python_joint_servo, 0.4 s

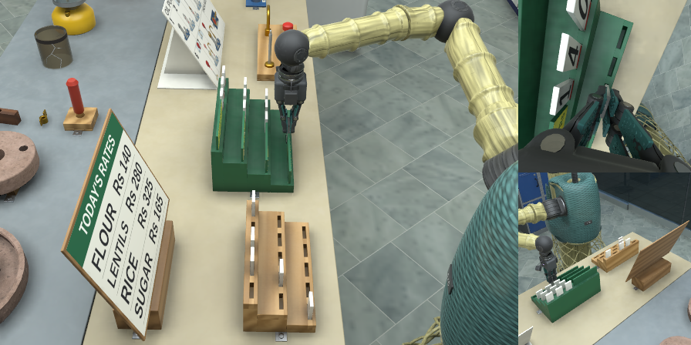R joints 128 74 60 115 -78 -93 -62, 612 -438 87, -2 -1 -100, -98 -20 2, 6. Torso joints 474. Camera 459 763 1027, 14 -72 -68, -98 -21 2
arm.servo_j([2.228, 1.284, 1.053, 2.013, -1.360, -1.620, -1.088])
arm.gripper.move(0.006)
torso.move(0.474)

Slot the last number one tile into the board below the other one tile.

arm.servo_j([2.190, 1.297, 1.066, 2.024, -1.381, -1.596, -1.087])
arm.gripper.move(0.000)
torso.move(0.473)
